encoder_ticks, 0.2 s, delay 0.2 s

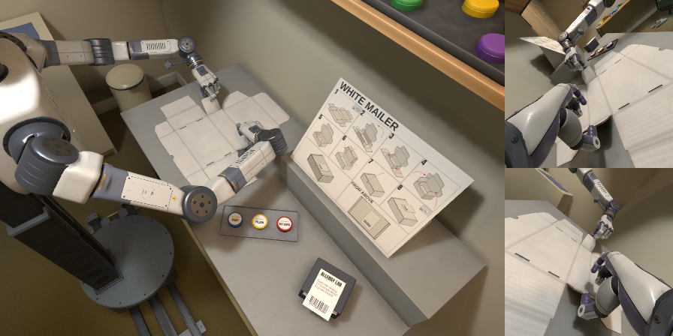R joints 46 26 -39 57 98 -75 -83, 609 -142 59, 2 31 -95, 5 95 31, 29, tips 15 17 106, 16 78 108, 6 43 75, -10 41 66, -22 40 59. L joints 52 28 -54 55 110 -69 -85, 613 122 59, 1 -31 -95, -2 95 -31, 29, tips 16 -17 106, 16 -78 108, 6 -44 74, -10 -40 66, -22 -39 59. Torso joints 746. Base. Camera 192 -782 997, 33 46 -82, 82 -57 0
2567,2344,1603,2691,3165,1196,1108,29,15,17,106,16,78,108,6,43,75,-10,41,66,-22,40,59,2639,2363,1429,2669,3299,1264,1083,29,16,-17,106,16,-78,108,6,-44,74,-10,-40,66,-22,-39,59,746,0,0,2048

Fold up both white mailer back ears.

2564,2301,1599,2709,3150,1232,1150,29,16,17,106,16,77,108,6,43,74,-10,41,66,-21,40,59,2635,2322,1430,2688,3284,1304,1130,28,16,-16,106,16,-78,108,6,-44,74,-10,-40,66,-21,-39,59,745,0,0,2048
